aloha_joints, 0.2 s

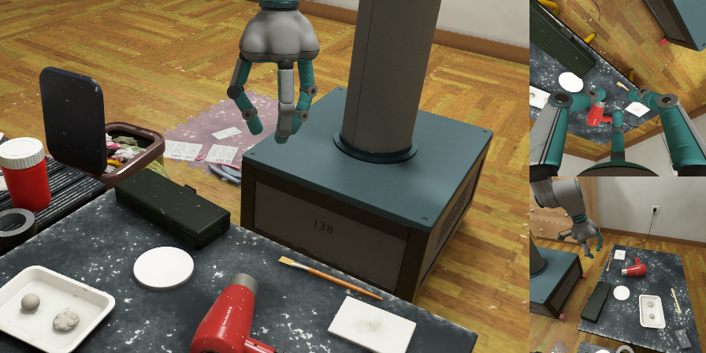R joints 9 23 62 83 -123 -10 12, 492 7 210, 13 13 -98, -22 97 10, 42, tips 0 -35 179, 25 14 179, -24 14 179. Camera 1158 397 622, -71 -44 -55, -55 84 4
[0.152, 0.409, 1.077, 1.452, -2.143, -0.176, 0.215, 0.23, 0.000, -0.035, 0.179, 0.025, 0.014, 0.179, -0.024, 0.014, 0.179]

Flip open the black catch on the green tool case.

[0.202, 0.503, 0.942, 1.520, -2.078, -0.177, 0.375, 0.17, 0.000, -0.032, 0.178, 0.019, 0.011, 0.177, -0.019, 0.011, 0.177]
